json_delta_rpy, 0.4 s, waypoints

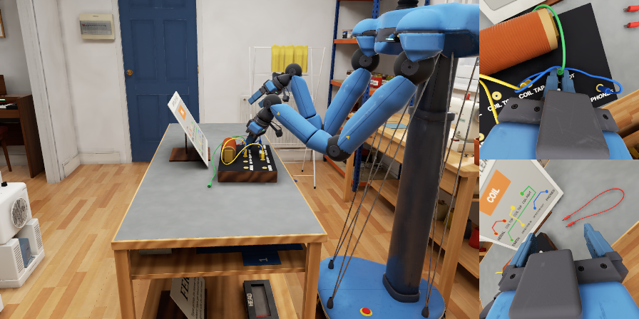R 523 -353 230, 72 -22 -66, -51 -81 -29, 94. L 571 -141 75, 42 -26 -87, -51 -86 0, 11. Base. Camera 622 1337 493, -1 -95 -31, -100 1 1

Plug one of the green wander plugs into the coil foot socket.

{"right": {"position": {"x": 2.2, "y": -0.8, "z": -1.3}, "rotation": {"roll": 0.1, "pitch": 0.1, "yaw": 0.0}}, "left": {"position": {"x": 0.1, "y": -1.1, "z": -8.7}, "rotation": {"roll": 0.5, "pitch": 1.1, "yaw": 0.0}, "grip": 0.00}}
